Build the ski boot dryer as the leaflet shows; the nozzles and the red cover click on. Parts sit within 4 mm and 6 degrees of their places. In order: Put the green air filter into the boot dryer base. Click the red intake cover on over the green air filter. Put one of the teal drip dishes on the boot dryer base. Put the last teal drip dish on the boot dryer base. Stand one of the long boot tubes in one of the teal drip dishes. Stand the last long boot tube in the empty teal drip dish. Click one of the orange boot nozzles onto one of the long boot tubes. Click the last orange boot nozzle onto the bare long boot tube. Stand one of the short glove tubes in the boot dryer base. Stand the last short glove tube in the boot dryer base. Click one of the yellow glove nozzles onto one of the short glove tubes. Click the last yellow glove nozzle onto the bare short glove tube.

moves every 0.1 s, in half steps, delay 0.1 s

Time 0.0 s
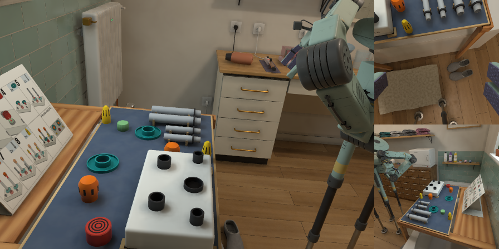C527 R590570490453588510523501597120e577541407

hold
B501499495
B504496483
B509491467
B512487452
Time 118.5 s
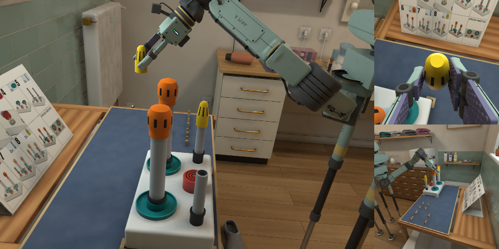C527 R478560458435575488482500598033e584558422

R557466409500480500500
R557476407500480500500
R557482405500480498500
R557494401500478498500
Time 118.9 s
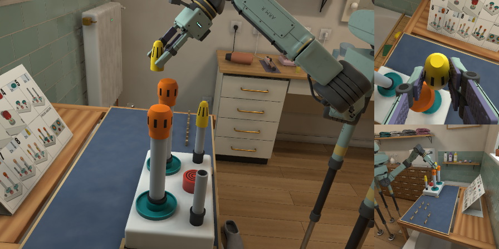C527 R492552436437575478467499594033e599555412

R555506401500478500500
R551522401500478500500
R549536403500480498500
R541552413500480498500e549540465
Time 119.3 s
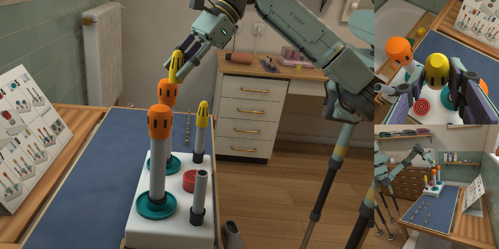C527 R504554415442575469453499588033e612558405

R537564417500480500500
R533574418500482500500
R531576422500484498500e550532477
R529578428500484500500e548528481
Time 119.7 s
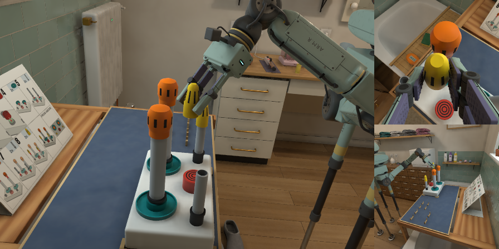C527 R511566399446575462442499582033e619565399

R529580430500484500500e544536481
R523570448500488500500e530538484
R515558464500492500500
R508534484
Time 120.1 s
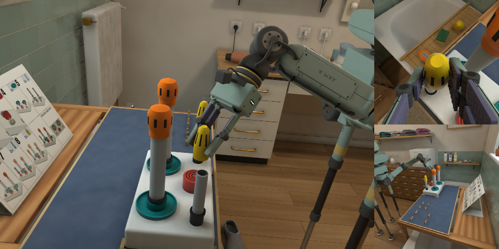C527 R517582385450575457434499575033e628573396

R502510496500498498500
hold
hold
R500502500
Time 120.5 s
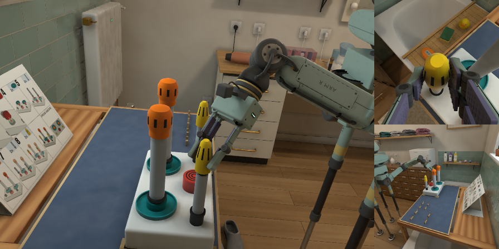C527 R518587383452576456432500573033e629575395

R500504500
R500508500500500502500
R500510500
R500510500
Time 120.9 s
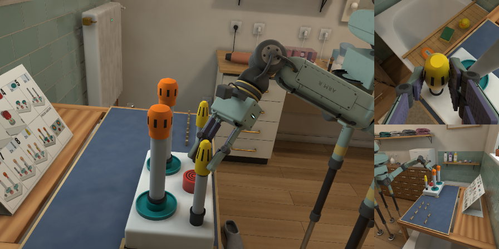C527 R518587383451575456432499573033e630575395

R500510500
R500512500
R500514500
R500516500
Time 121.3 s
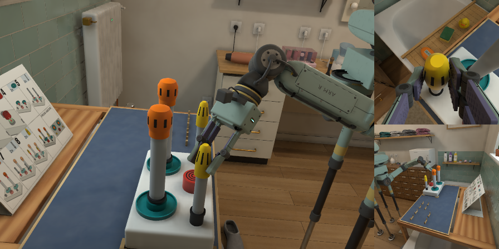C527 R518589383451575456432499573033e631577394

R500516500
R500514500
R498516498
R498520498
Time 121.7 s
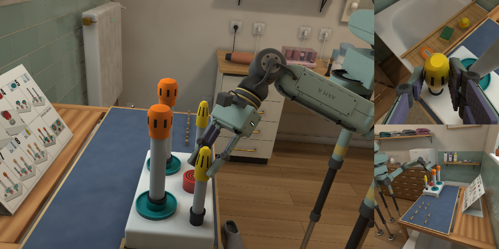C527 R518591383451575455432499573033e631578394

R498520498
R496522496
R496526496
R498504498500500500500
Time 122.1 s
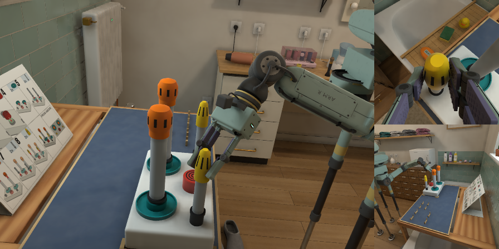C527 R518592383450574455432499573033e631579394

R498504498502500498500
hold
hold
hold
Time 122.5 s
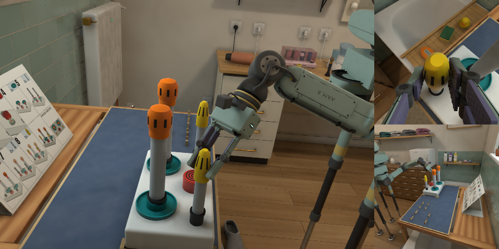C527 R518592383451575455432499573033e631578394

hold
R500502500500500498519
R500500500
hold
hold
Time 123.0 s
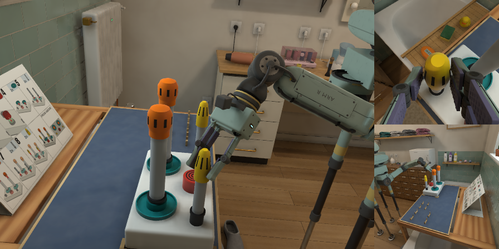C527 R518592383451575455432500573046e631578394

hold
hold
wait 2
R500478500
R500452500
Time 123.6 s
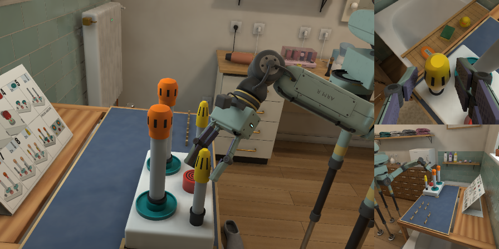C527 R518592383451575455432500573052e631578394

R502426502
R510416508500500500511
R532428526
R551448545500500500540
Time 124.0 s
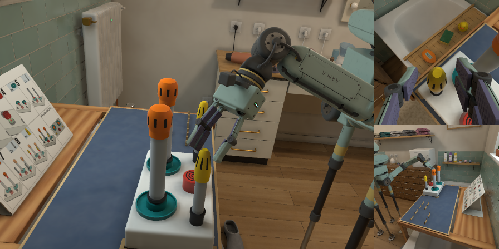C527 R519579383451575455432500573052e629571396

R565480553500500500540
R569504557500500500538
R559518545
R546518533
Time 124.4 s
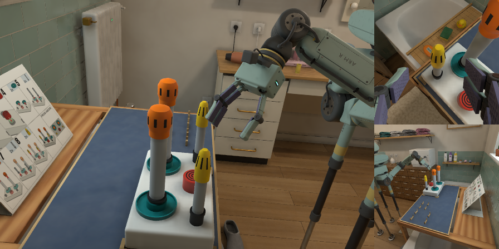C527 R531572394451575455432500574079e638567396

R524512518
hold
hold
hold
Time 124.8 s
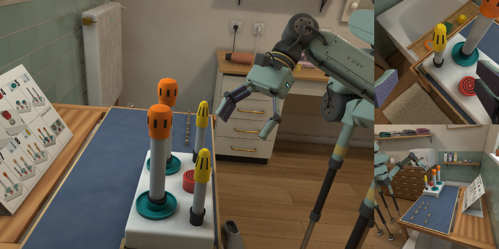C527 R537575398451575455432500573100e643569396

hold
hold
hold
hold
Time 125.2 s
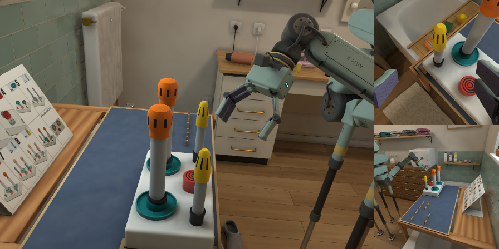C527 R537575398451575455432500574100e642569396

hold
hold
hold
hold
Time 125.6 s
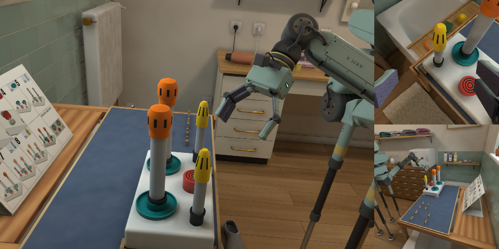C527 R537575398451575455432500573100e642569396

done
